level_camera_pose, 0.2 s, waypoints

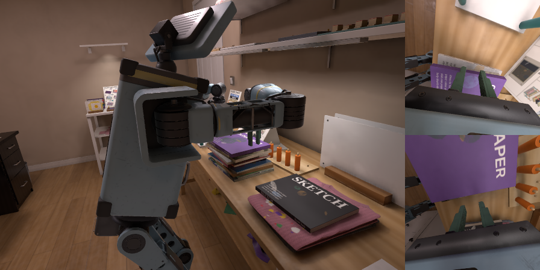R 207 370 974, -1 100 0, 91 1 42, 30. L 80 371 1266, 2 100 -1, 92 -1 39, 30. Base. Camera 535, -2 31 95, 100 7 0
R552592493499600500591501542030 L520593567502600499592499539030 B500500500

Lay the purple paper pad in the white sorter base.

R552593493499600500591501542030 L520593567501600499592499539030
